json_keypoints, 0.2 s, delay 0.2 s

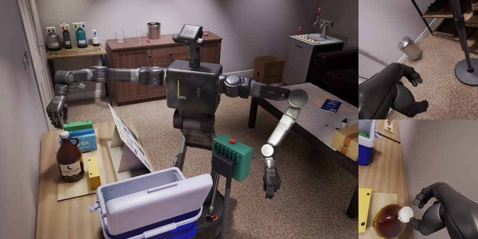R 504 -518 1090, 0 0 -100, 100 7 0, 28, tips 15 25 124, 24 68 125, 6 68 125, -10 40 66, -22 39 59. L 252 480 714, 0 0 -100, -94 -35 0, 40, tips 15 -19 125, 24 -74 125, 7 -75 125, -10 -40 66, -22 -39 59. Base. Camera 1522 404 1817, -83 -27 -49, -31 95 0
{"right": {"points": [504.0, -517.8, 1210.3, 480.3, -519.9, 1090.3, 528.0, -516.6, 1090.3], "thumb": [15.1, 25.1, 124.2], "index": [23.5, 68.0, 125.5], "middle": [6.1, 67.9, 125.4], "ring": [-9.6, 39.9, 65.7], "little": [-21.6, 39.0, 59.1]}, "left": {"points": [251.9, 480.2, 833.6, 223.7, 469.7, 713.6, 280.0, 490.6, 713.6], "thumb": [15.4, -19.4, 124.7], "index": [23.8, -74.3, 125.3], "middle": [6.7, -74.7, 124.9], "ring": [-9.8, -40.0, 66.0], "little": [-21.5, -38.9, 59.5]}, "base": [0.0, 0.0, 0.000]}

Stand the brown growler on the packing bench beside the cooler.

{"right": {"points": [505.5, -517.4, 1192.0, 468.4, -520.3, 1072.0, 543.0, -515.2, 1072.1], "thumb": [15.0, 11.4, 124.3], "index": [23.6, 82.5, 125.5], "middle": [6.1, 82.5, 125.5], "ring": [-9.7, 40.1, 64.9], "little": [-21.4, 39.1, 59.1]}, "left": {"points": [251.6, 479.7, 834.0, 223.6, 469.2, 713.9, 279.8, 490.1, 714.0], "index": [24.0, -74.9, 125.4], "middle": [5.9, -74.8, 124.7], "ring": [-9.9, -40.0, 65.9], "little": [-21.3, -38.8, 59.5]}, "base": [0.0, 0.1, 0.000]}
